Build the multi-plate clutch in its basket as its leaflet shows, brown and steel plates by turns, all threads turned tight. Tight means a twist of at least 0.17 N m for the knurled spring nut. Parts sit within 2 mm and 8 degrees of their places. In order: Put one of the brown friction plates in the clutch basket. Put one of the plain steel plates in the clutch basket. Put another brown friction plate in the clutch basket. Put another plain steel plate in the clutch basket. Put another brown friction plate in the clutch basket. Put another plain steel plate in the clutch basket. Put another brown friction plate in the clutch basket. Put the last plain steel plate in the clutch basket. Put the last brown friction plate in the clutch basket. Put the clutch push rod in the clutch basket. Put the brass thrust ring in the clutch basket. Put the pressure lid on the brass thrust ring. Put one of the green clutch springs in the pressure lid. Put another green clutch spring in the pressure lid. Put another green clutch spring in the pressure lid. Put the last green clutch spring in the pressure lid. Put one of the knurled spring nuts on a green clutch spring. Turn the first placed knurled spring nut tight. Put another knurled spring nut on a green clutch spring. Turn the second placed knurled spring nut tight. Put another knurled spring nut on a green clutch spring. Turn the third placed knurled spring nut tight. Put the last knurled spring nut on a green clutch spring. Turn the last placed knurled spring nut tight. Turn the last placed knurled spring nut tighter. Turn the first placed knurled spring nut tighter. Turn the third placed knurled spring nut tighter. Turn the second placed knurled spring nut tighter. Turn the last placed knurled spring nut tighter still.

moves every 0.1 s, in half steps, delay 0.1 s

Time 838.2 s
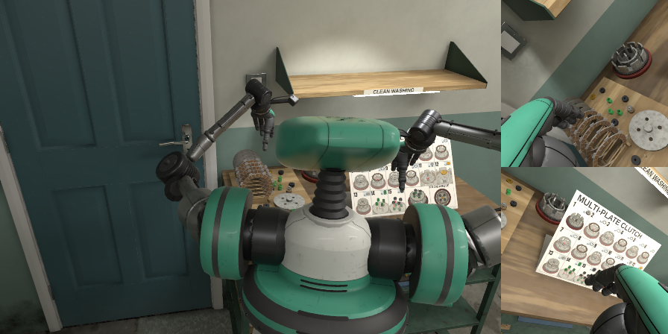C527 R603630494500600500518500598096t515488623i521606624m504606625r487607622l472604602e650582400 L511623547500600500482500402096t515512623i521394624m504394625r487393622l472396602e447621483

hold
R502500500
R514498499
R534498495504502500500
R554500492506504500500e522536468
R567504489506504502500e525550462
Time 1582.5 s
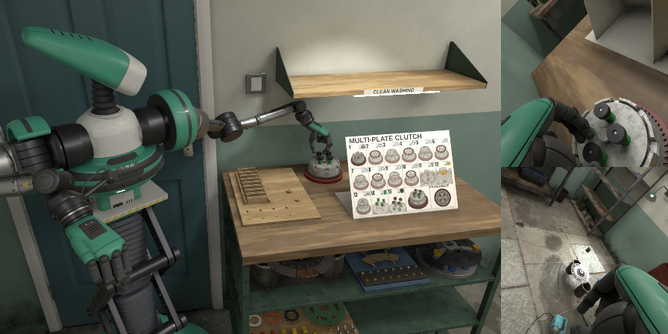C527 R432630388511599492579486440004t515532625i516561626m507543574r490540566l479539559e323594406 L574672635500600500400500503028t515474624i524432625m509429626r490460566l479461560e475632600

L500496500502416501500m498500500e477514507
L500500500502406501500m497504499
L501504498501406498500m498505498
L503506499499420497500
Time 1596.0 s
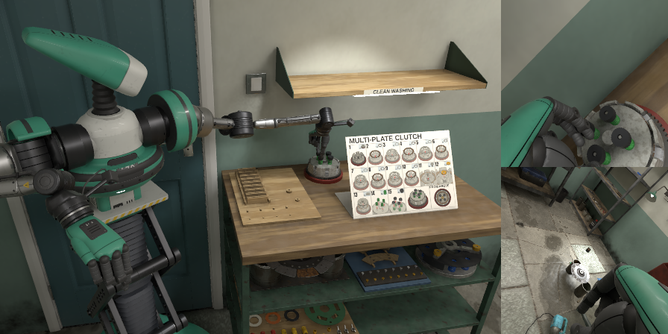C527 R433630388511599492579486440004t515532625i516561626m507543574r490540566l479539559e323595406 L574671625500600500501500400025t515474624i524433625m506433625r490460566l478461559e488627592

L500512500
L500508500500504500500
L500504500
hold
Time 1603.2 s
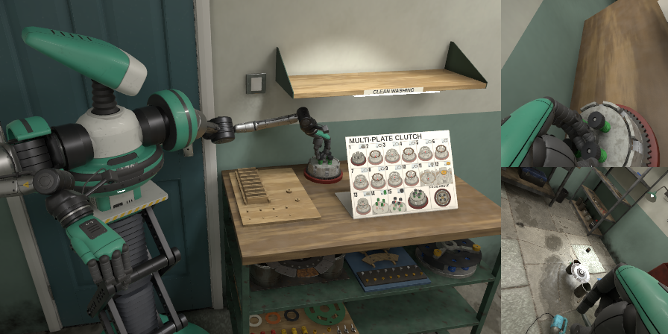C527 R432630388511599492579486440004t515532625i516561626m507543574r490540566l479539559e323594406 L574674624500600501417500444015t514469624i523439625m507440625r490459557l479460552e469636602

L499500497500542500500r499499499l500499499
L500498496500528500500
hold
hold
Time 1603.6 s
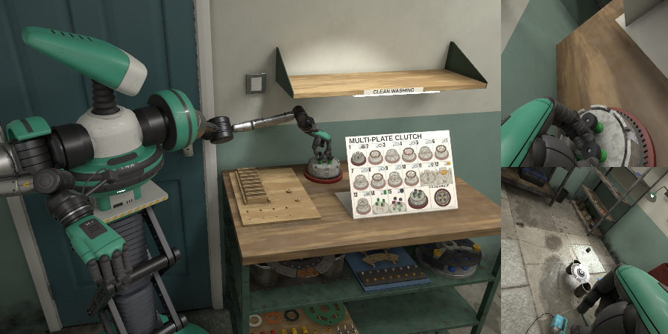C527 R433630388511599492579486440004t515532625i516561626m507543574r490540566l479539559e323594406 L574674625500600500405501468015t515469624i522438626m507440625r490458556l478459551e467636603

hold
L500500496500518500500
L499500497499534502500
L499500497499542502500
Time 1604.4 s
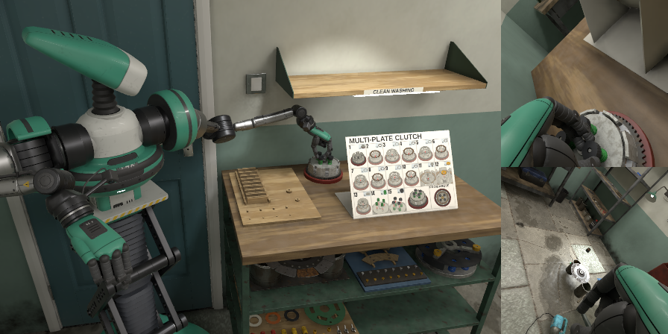C527 R433630388511599492579486440004t515532625i516561626m507543574r490540566l479539559e323594406 L574674625501600501400501499015t517469624i522438626m506440624r490457556l478458551e469635603

hold
Lt501469487i494514494m499513494
Lt500489497i497504499m500505498
L499500497t500501500i499498500m501500500
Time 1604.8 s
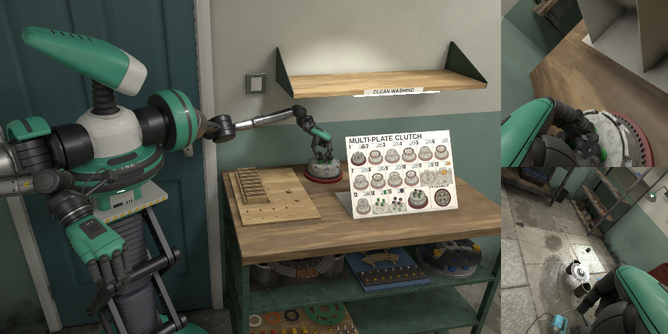C527 R432630388511599492579486440004t515532625i516561626m507543574r490540566l479539559e323594406 L574674625501600501400501500013t517469624i528441625m506440625r490457556l478458551e469635603

Lt500501500i500498500m501499500
Lt500502500i500498500m500498500
Li500497500
Lt500504500i500495500m500495500r500501501l500501501
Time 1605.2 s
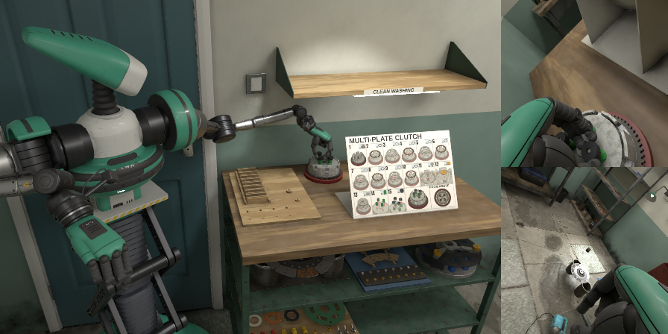C527 R433630388511599492579486440004t515532625i516561626m507543574r490540566l479539559e323594406 L574674624501600500400501500019t517472624i527438625m506438625r490457556l478458551e469635603

Lt499503500i498496500m500494500r501503503l500501504
L500500500t499501500m500494500r500502506l500501503
Li498499500m500495501l501501505
Li499500500r500500503l501501504
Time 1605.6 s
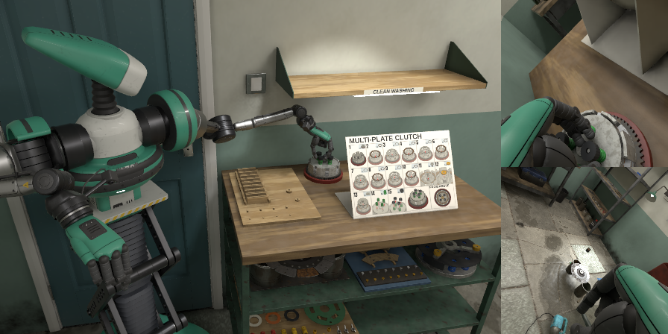C527 R432630388511599492579486440004t515532625i516561626m507543574r490540566l479539559e323594406 L574673624500600500400500500026t516474624i525433625m506434624r490460561l478460554e469635603

Li499500500m500496501r500500502l501501504
Lm500496501r500500502
Lr500500502
Lr500500502
Lr500500502
L500494500499498502500m500497502
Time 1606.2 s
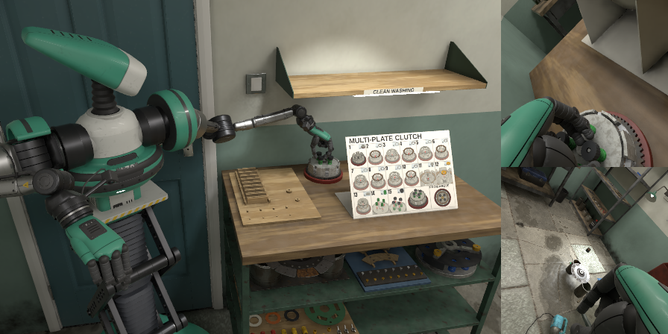C527 R432630388511599492579486440004t515532625i516561626m507543574r490540566l479539559e323594406 L573673624500600500400500500026t516474624i524433625m506433625r490460565l479461559e469635603

L500488500499492502500
L503486499500472500500e490494508
L501488498501450498500m500503499
L500494500500430500500
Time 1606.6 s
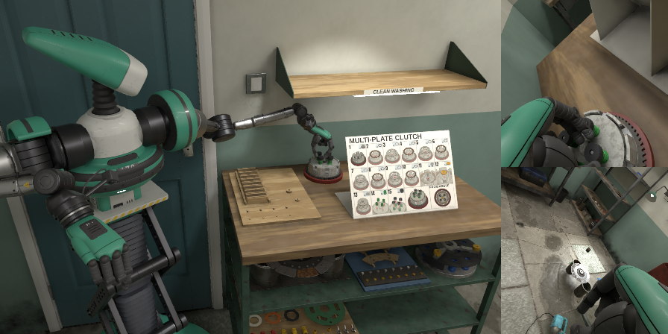C527 R433630388511599492579486440004t515532625i516561626m507543574r490540566l479539559e323595406 L574671624500600500401500486028t516474624i524433625m506430627r490460566l479461559e469634603

L500498500500418500500
L503502499501418498500
L501506498501426498500
L500512500500456500500
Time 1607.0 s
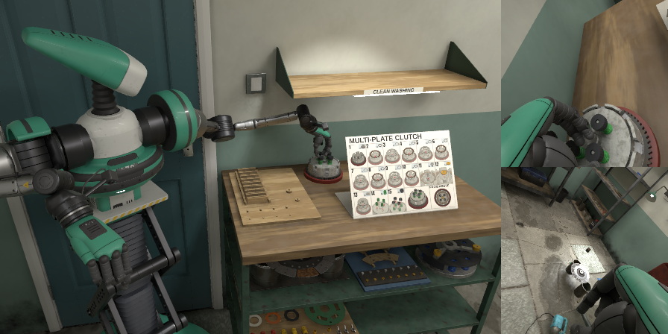C527 R433630388511599492579486440004t515532625i516561626m507543574r490540566l479539559e323595406 L574671624500600500423500436026t516474624i524433625m506433625r490460566l479461559e469634603

L500512500500488500500
L499510502
hold
L500500500500502500500
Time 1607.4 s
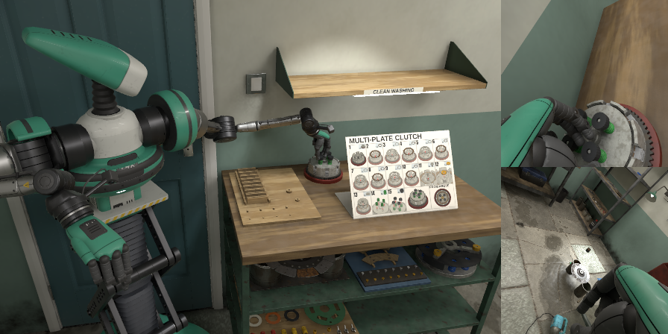C527 R433630388511599492579486440004t515532625i516561626m507543574r490540566l479539559e323595406 L574674624500600500431500427026t516474624i524433625m506433625r490460566l479461559e471635602

hold
hold
Lt499497500i500502500m500503500
Lt499495500i500504500m500505500
Li500504500m500505500
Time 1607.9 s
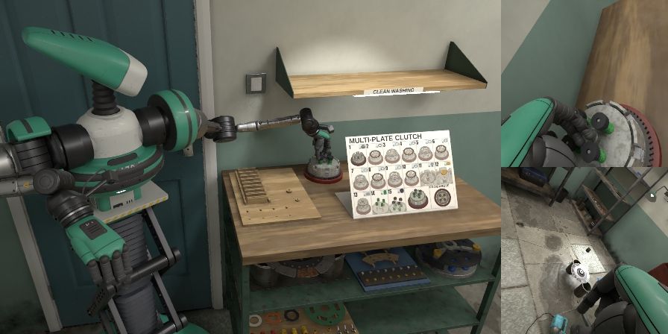C527 R433630388511599492579486440004t515532625i516561626m507543574r490540566l479539559e323595406 L574674624500600500431500428026t516474624i524433625m506433625r490460566l479461559e471635602

Lt500501500i500505500m500505500
L500500500t500501500i500502500m500506500
Lt501484495i499506498m500507497r500499499l500500499
Lt503468488i498513495m499513493r500500497l500500498
Lt504464484i497516493m499515491l501500497
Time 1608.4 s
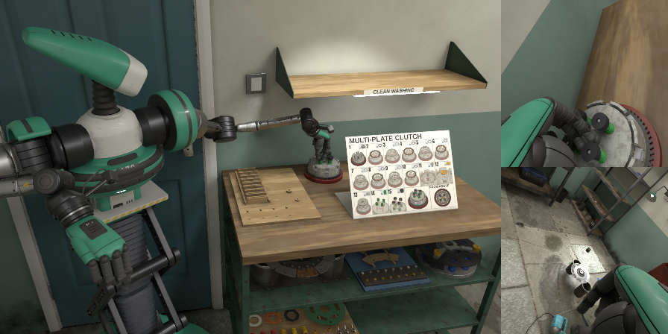C527 R433630388511599492579486440004t515532625i516561626m507543574r490540566l479539559e323595406 L574674624500600500431500428018t515471624i524438625m506439626r490460566l479461559e471635602

Lm499515492r500500497
Lt505465484i497517493m500517491r500500497l501499497
Lt506464483i497518493m500518491r500500497
Lt506462481i497519492m499519490r500500497l500500498
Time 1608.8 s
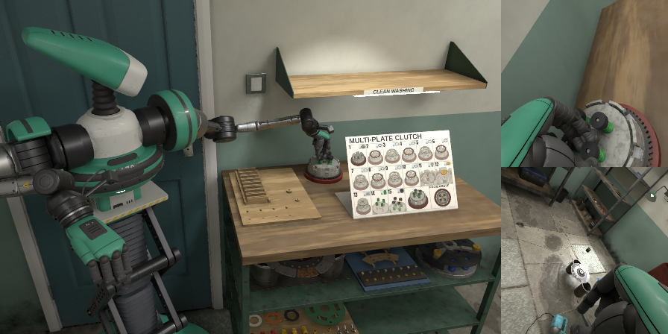C527 R433630388511599492579486440004t515532625i516561626m507543574r490540566l479539559e323595406 L574674624500600500431500428014t514468624i524439625m506440625r490460562l479461556e471635602

Lt505461481r500499497l500500498
L502498501500502500500l500500498
L501498503500518500500t506462481m505515492r500499498l500499498
L501498503500534500500
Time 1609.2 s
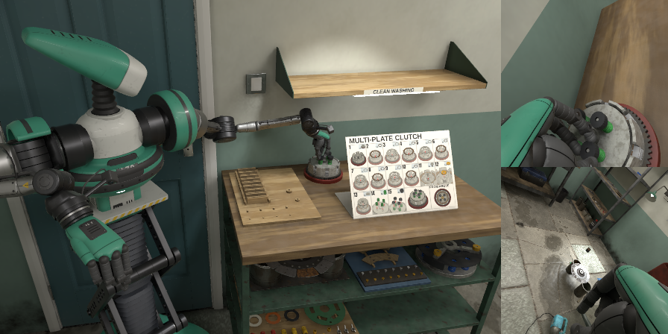C527 R432630388511599492579486440004t515532625i516561626m507543574r490540566l479539559e323595406 L574674624500600500430500428011t514468624i525440624m500443624r490459558l479460553e471635602

L502498501500544500500e485496510
L504498498500546500500t502462480i494520491r500499499l500499499
L505498496498546499500
L506498494498544499500t497463481i494523491m500514492
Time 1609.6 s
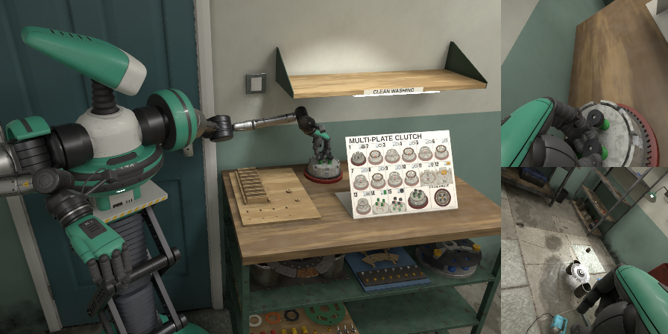C527 R432629388511599492579486440004t515532625i516561626m507543574r490540566l479539559e323594406 L573674625500600501414500450012t521467624i526437625m505443624r490459557l478459551e468635603

L506498494498528499500t495463481r499499499
L507498492498512499500
Lt492464481i495525490m500511493
hold
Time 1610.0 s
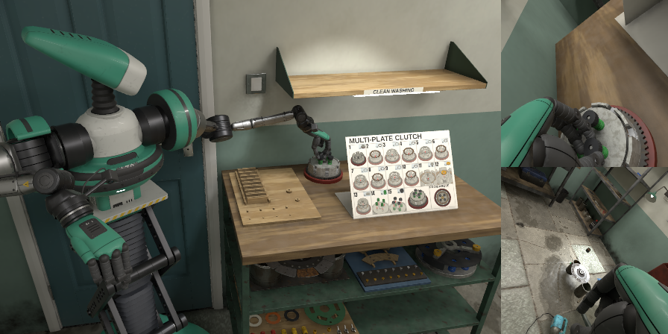C527 R432629388511599492579486440004t515532625i516561626m507543574r490540566l479539559e323594406 L573674625500600500405500468011t524467623i525436625m505445624r490458556l478458551e467635604

L505498491500504500500t490464481r500499500
L505498491500518500500
L506498494498534499500t489464482i499527489m501511494
L506498494498544499500
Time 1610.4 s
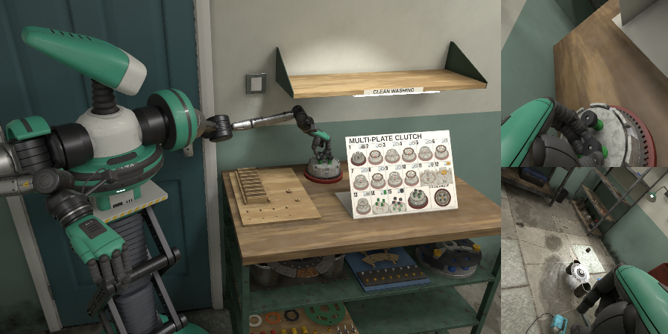C527 R432629388511599492579486440004t515532625i516561626m507543574r490540566l479539559e323594406 L573674625500600501404500472012t524466623i520435626m505445624r490457556l478458551e467635604

L505498491498544499500t487464481i502527488m501510494
L505496491498528499500
L503498490497512501500t487463481i500526489
Li492518493
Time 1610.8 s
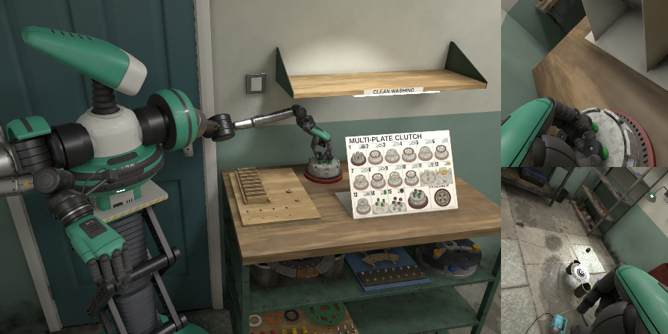C527 R433629388511599492579486440004t515532625i516561626m507543574r490540566l479539559e323594406 L573674625500600501400500498013t516468624i529439625m507442624r490457556l478458551e469634603

Lt513485492m498513492
Lt514483492i500518493m498516492
hold
hold
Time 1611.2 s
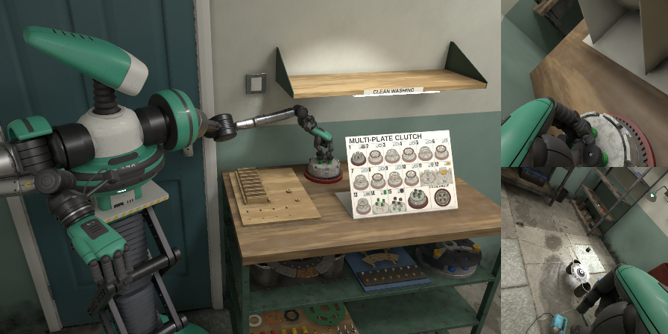C527 R433630388511599492579486440004t515532625i516561626m507543574r490540566l479539559e323594406 L575674624501600500400501499000t505446615i522443624m506443624r490457556l478458551e470633603

Lt511492497i499512495m501514492r500501501l500500501
Lt509510505i501500499m501503497r500502505l501501503
Lt508524508i502491501m501493500r500501506l501502507
Lt508529509i502490501m501492500r500501504l500502505
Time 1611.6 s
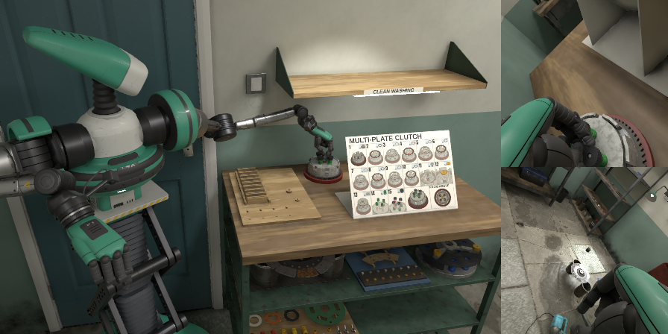C527 R433630388511599492579486440004t515532625i516561626m507543574r490540566l479539559e323594406 L575673624501600500400501500000t505446616i522444624m505441625r490458557l478459551e470633603

Lt509534509i501491501r500500502
Lt510536509i500496501r500500502l500500502
Lt509532505i500499500r500500502
Lt508529504i500501500r500500502l501500502
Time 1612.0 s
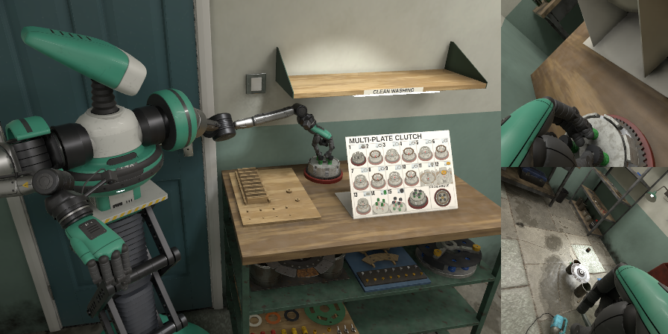C527 R432630388511599492579486440004t515532625i516561626m507543574r490540566l479539559e323594406 L574672624501600500400501500016t513464621i524432625m506433625r490459563l478461557e470633603

Lt500499500r500500502
Lt496487499
Lt495486499r500501501
hold
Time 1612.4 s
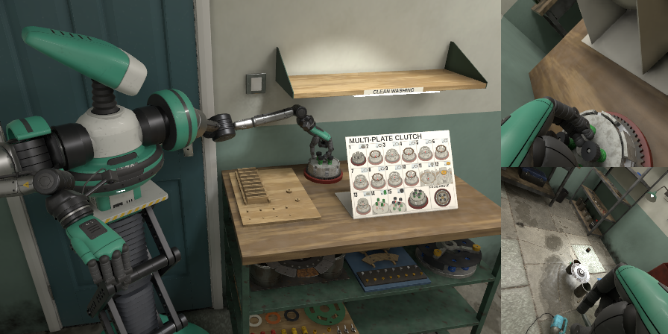C527 R432630388511599492579486440004t515532625i516561626m507543574r490540566l479539559e323594406 L574673624500600500400500500033t518481625i524433625m506434625r490459565l479461559e469633603

Lt499497500
hold
L500498500t500499500m501498501
L500492500500498500500
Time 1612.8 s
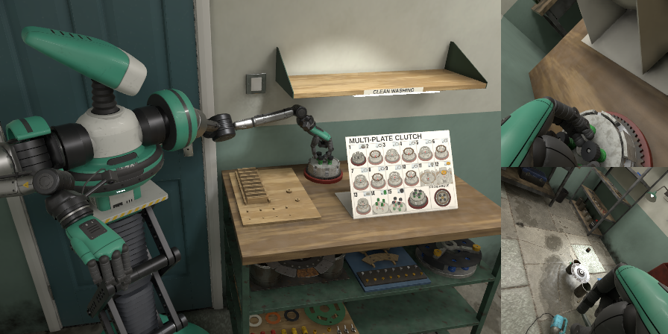C527 R432630388511599492579486440004t515532625i516561626m507543574r490540566l479539559e323594406 L574673624500600500400500500025t515474624i524433625m506434625r490460566l479461559e469633603

L501488498500486500500
L501486498500464500500m499500500
L500490500500442500500m499501500
L500494500500426500500
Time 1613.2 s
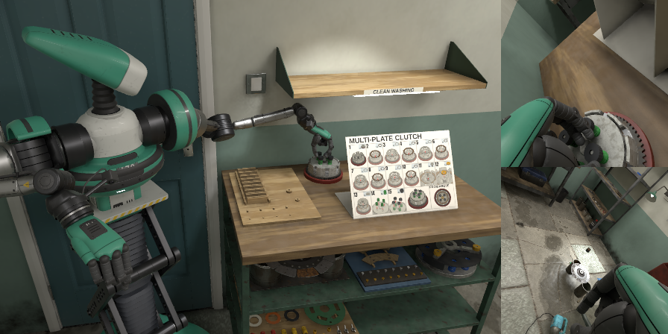C527 R433630388511599492579486440004t515532625i516561626m507543574r490540566l479539559e323594406 L574671624500600500402500482026t515473624i524433625m506432626r490460566l479461559e468634604

L500500500500418500500e507494500
L501504498501420498500
L500510500503438499500
L503512499500472500500
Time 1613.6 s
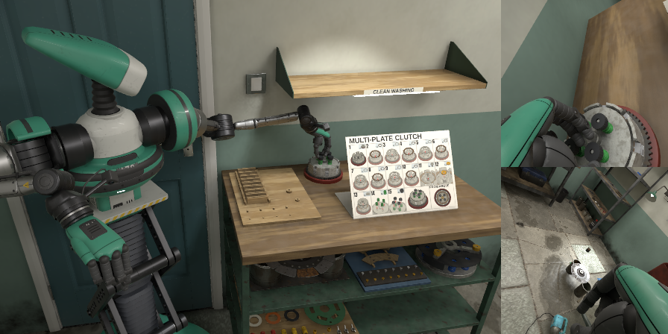C527 R433630388511599492579486440004t515532625i516561626m507543574r490540566l479539559e323594406 L574672624501600500426500433025t515473624i524433625m506433626r490460566l479461559e469633603

L500512500499496502500
hold
L500502500500502500500
L500500500
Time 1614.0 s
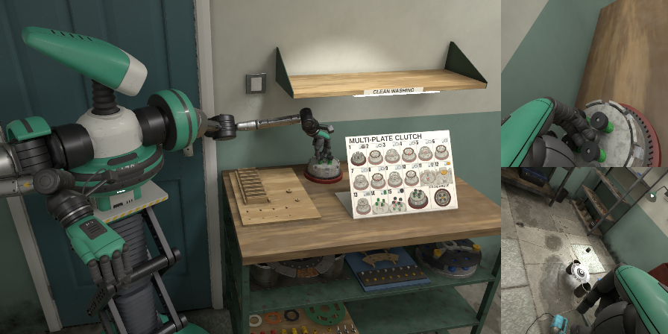C527 R433630388511599492579486440004t515532625i516561626m507543574r490540566l479539559e323594406 L574674624500600500430500429025t515473624i524433625m506433626r490460566l479461559e471633602

hold
Lt500495500i500505500m500506500
hold
Lt500496500i500505500m500506499
Lt500501500i500505500m500501499
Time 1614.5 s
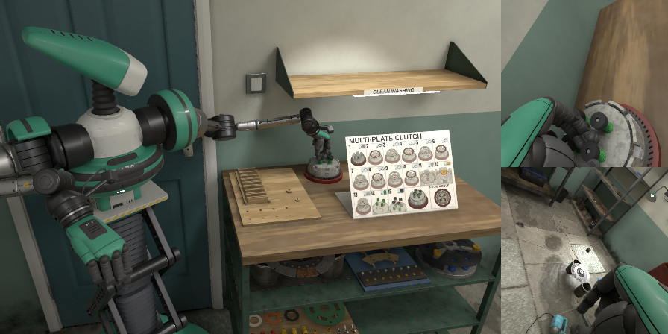C527 R433630388511599492579486440004t515532625i516561626m507543574r490540566l479539559e323594406 L574674624500600500430500429020t515471625i524437626m506437626r490460566l479461559e471633602

Lt500494498i499503499m500505498
Lt502479493i498509496m500511495r500500498l500500498
Lt503472490i498512495m500514494r500500497
Lr500500497l501500497
Lt502474490r500500497
Lr500500497l501499498
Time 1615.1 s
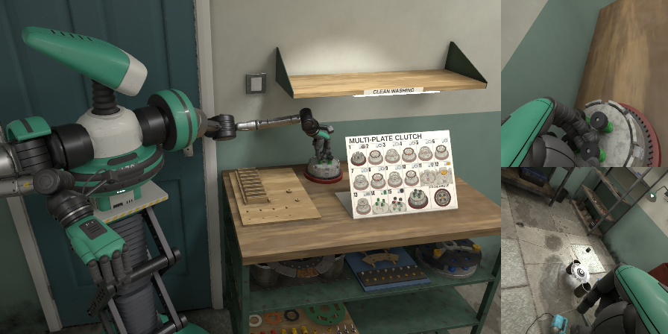C527 R433630388511599492579486440004t515532625i516561626m507543574r490540566l479539559e323594406 L574674624500600500430500429016t516469624i524439625m507438625r490460563l479461557e471633602

Lr500500497l501499498
hold
Lr500499497l500500498
L500498500500508500500
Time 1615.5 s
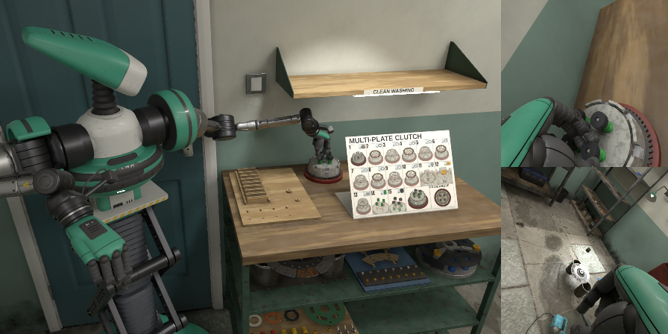C527 R433630388511599492579486440004t515532625i516561626m507543574r490540566l479539559e323594406 L574674624500600500430500429015t516469624i524439625m507438625r490460560l479460554e471633602

L500498500500522500500r500499497l500500498
L500498500500534500500
L500498500500538500500t501471488i497513495m499515493r500499498l500499499
L500498500498538499500t501468486i497515494m498517492l500499499
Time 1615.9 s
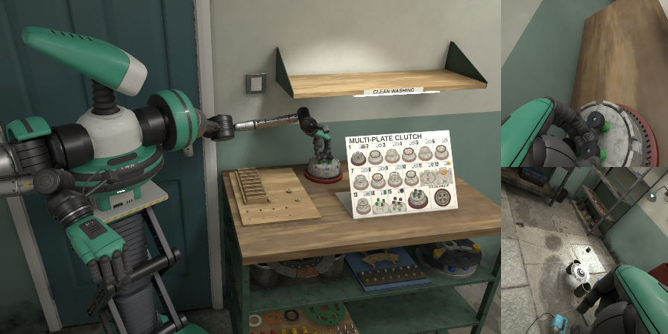C527 R433630388511599492579486440004t515532625i516561626m507543574r490540566l479539559e323594406 L574674624500600500419500442015t518469624i524439625m507438625r490459557l479460552e469634603

L500498500498538499500t500465483i497517493m498518491r499498499l500499499
L501498498500532500500
L500498500501518498500t497466484m501516492
L500498500m501515492
